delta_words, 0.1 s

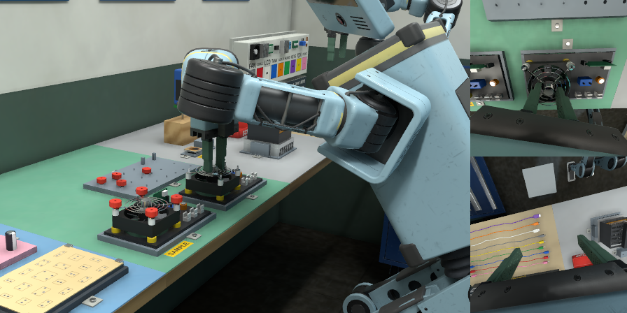R 336 197 1870, 0 100 0, -46 0 -89, 110. L -33 391 1254, 1 100 0, 67 0 74, 29. Base. Camera 470, 1 28 96, 100 -4 0

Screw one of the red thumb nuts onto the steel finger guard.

L left 1 up 8 away 1 tipaway 0
